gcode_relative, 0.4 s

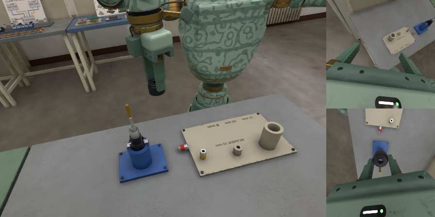R 557 -343 1139, 1 2 -100, 90 44 1, 39. L 437 225 1224, 56 -38 -73, -55 -84 2, 110. Base. Camera 943 -342 1363, -78 2 -62, 9 99 -9

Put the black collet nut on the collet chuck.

T1 G91 G1 X12.2 Y-64.4 Z2.5 A0.1 B-0.3 C3.9 S29.2
